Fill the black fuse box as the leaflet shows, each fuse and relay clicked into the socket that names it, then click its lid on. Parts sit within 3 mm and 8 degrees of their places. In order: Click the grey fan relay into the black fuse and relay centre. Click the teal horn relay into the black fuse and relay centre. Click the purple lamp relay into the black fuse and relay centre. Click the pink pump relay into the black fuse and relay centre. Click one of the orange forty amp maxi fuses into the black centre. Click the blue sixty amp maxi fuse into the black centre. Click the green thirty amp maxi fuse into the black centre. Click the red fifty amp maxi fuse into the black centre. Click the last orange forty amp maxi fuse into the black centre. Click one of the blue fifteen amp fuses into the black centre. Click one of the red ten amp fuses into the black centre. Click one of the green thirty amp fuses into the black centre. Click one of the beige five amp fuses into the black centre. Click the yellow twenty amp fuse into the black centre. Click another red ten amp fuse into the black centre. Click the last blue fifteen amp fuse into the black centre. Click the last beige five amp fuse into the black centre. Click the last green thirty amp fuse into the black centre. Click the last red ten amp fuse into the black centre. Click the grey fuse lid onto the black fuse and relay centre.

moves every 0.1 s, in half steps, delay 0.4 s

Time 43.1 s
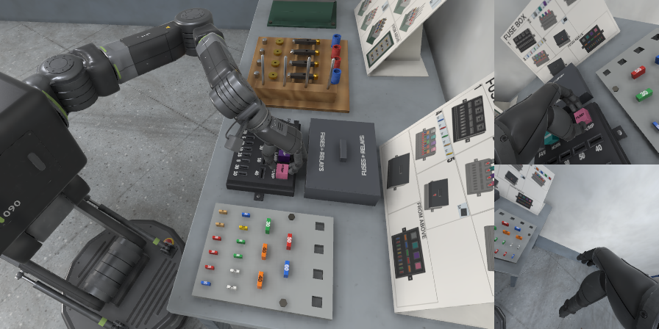C554 R429584256500600500590500457096t515488623i521606624m504606625r487607622l472604602e356565213 L511649355500600499401500517030t514476624i523432626m506431625r490458556l478458551e461608435

L468504392t501491497i500506498m500505498r500500499l500500499e537506399
L468508395t500501500i501500500m500501500r500500501l500500501e530506400
L472520410499500498500t500495499i500503500m500503500r500500499l500499499e520512413
L481526434t499509503i501496502m500496502r500500502l500500501e510514436
L489530463i500497501
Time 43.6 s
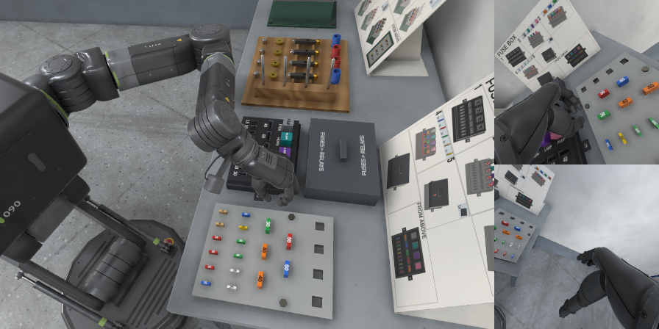C554 R429585256500600500590500457096t515488623i521606624m504606625r487607622l472604602e356565213 L504646330501600499401501517014t515467623i523437625m506437625r490459565l479461559e472608413

L494526487
L498516501
hold
hold
hold
